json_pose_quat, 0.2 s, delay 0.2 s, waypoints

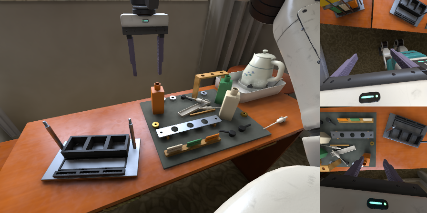R 547 -268 236, -1 1 -100, 41 91 1, 75. L 281 301 367, 0 0 -100, 0 -100 0, 128. Base. Head -34 37. Camera 142 -48 431, 66 -44 -61, -56 -83 0
{"right": {"position": [0.547, -0.268, 0.236], "rotation": [0.004, -0.208, -0.978, -0.003], "gripper": 0.075}, "left": {"position": [0.281, 0.301, 0.367], "rotation": [0.000, 1.000, 0.000, 0.001], "gripper": 0.128}, "base": [0.000, 0.000, 0.000], "head": [-0.593, 0.652]}

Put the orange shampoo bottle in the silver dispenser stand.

{"right": {"position": [0.580, -0.327, 0.194], "rotation": [0.000, -0.215, -0.977, 0.002]}, "head": [-0.592, 0.652]}
